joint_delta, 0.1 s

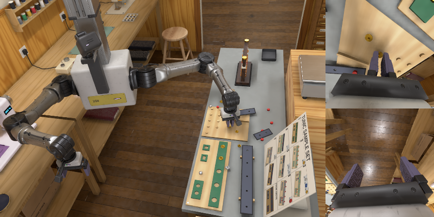R joints 98 21 -87 83 97 -97 62, 576 -71 237, 0 0 -100, 0 -100 0, 94. L joints 106 122 -112 108 80 -85 -7, 190 663 53, 0 0 -100, 7 -100 0, 11. Torso joints 238. Base. Camera 1348 426 1243, -74 -8 -66, 1 99 -12

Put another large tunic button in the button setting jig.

L499501491499497509500500
